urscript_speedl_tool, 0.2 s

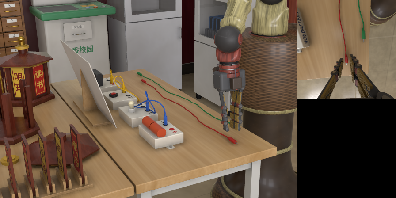R 251 568 1284, 5 100 -8, 93 -2 38, 22. Camera 1407, -1 35 94, 100 3 0

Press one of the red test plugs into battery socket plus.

speedl(in_tool([0.005, -0.001, 0.052, 0.06, 0.03, -0.11]), a=5)
rq_move(213)
